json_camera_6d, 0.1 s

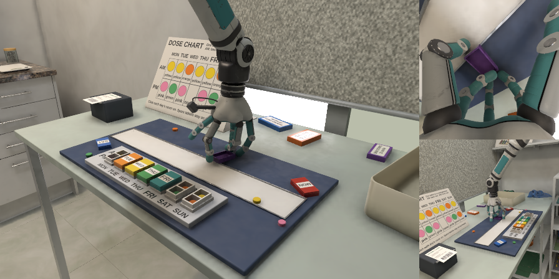R 51 30 815, -4 93 36, 76 -21 62, 62, tips 0 -65 147, 112 -37 130, 15 21 147, -15 21 147, 7 2 133. Base. Camera 383, -1 -92 -40
{"arm": {"position": [0.051, 0.030, 0.815], "rotation": [-0.648, -0.296, 0.702, 0.761, -0.207, 0.615], "gripper": 0.062, "thumb": [0.000, -0.065, 0.147], "index": [0.112, -0.037, 0.130], "middle": [0.015, 0.021, 0.147], "ring": [-0.015, 0.021, 0.147], "little": [0.007, 0.002, 0.133]}, "base": [0.000, 0.000, 0.000]}

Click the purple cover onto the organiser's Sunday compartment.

{"arm": {"position": [0.050, 0.030, 0.815], "rotation": [-0.648, -0.296, 0.702, 0.761, -0.206, 0.615], "gripper": 0.048, "thumb": [0.000, -0.051, 0.147], "index": [0.111, -0.036, 0.129], "middle": [0.013, 0.018, 0.147], "ring": [-0.013, 0.018, 0.147], "little": [0.007, 0.002, 0.133]}, "base": [0.000, 0.000, 0.000]}
